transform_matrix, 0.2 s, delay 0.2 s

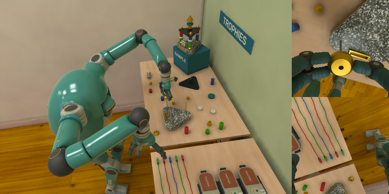R 432 -382 307, 0 1 -100, -99 14 0, 126, tips 0 -75 146, 12 74 147, -12 74 147. L 497 138 160, 0 0 -100, 45 -89 0, 30, tips 0 25 130, 12 -21 130, -12 -21 130. Base. Camera 560 -848 1056, -15 73 -66, 99 10 -11
right matrix: -0.141 -0.990 0.003 0.432 -0.990 0.141 0.008 -0.382 -0.008 -0.002 -1.000 0.307; gripper: 0.126; thumb: 0.000 -0.075 0.146; index: 0.012 0.074 0.147; middle: -0.012 0.074 0.147
left matrix: 0.890 0.455 0.000 0.497 0.455 -0.890 0.001 0.138 0.001 -0.001 -1.000 0.160; gripper: 0.030; thumb: 0.000 0.025 0.130; index: 0.012 -0.021 0.130; middle: -0.012 -0.021 0.130
base: 0.000 0.000 0.000

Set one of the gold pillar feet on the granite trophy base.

right matrix: -0.141 -0.990 0.003 0.433 -0.990 0.141 0.008 -0.382 -0.008 -0.002 -1.000 0.307
left matrix: 0.881 0.454 -0.134 0.495 0.449 -0.891 -0.071 0.138 -0.151 0.002 -0.988 0.125; gripper: 0.015; thumb: 0.000 0.017 0.127; index: 0.012 -0.014 0.127; middle: -0.012 -0.014 0.127
